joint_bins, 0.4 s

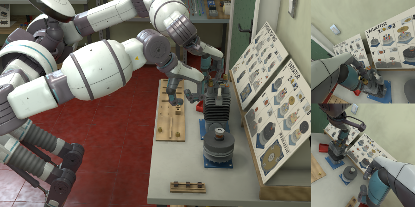R joints -5 106 61 101 102 -68 7, 719 -443 286, 0 0 -100, 94 35 0, 9, tips 24 37 133, 26 79 135, 9 54 93. L joints 149 1 -97 76 75 -101 105, 816 -174 245, 4 3 -100, -82 -57 -5, 0, tips 9 -48 153, 37 -70 155, 9 -56 87. Torso joints 276. Base. Camera 686 -1513 896, -5 87 -49, 100 5 -1

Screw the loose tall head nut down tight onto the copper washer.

128 128 128 128 128 128 128 19 128 128 128 128 128 128 128 128 128 128 128 128 128 128 128 128 16 140 135 128 117 122 128 128 128 128 128 128 128 128
